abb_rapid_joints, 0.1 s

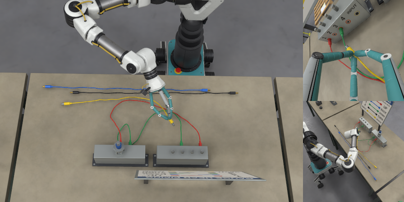R joints 109 69 -102 123 -114 41 34, 612 -140 84, 65 40 -65, -56 -34 -76, 3, tips 0 -7 198, 6 5 199, -7 5 199. Torso joints 222. Base. Camera 1305 -237 1703, -43 1 -90, -2 100 2
MoveAbsJ [109.3,69.3,-101.8,123.2,-114.1,41.4,34.3], vmax, fine, tool0;
g_MoveTo 3.0;
Set_thumb [0.0,-6.6,197.9];
Set_index [5.7,5.4,199.4];
Set_middle [-7.4,5.5,199.4];
Set_torso [221.6];
Set_base [0.0,0.0,0.0];

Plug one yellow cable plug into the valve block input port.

MoveAbsJ [107.9,61.2,-98.3,125.1,-131.7,59.4,65.3], vmax, fine, tool0;
g_MoveTo 5.9;
Set_thumb [0.0,5.4,193.9];
Set_index [-10.8,-6.1,191.4];
Set_middle [9.5,-5.5,191.4];
Set_base [0.0,-0.1,0.0];
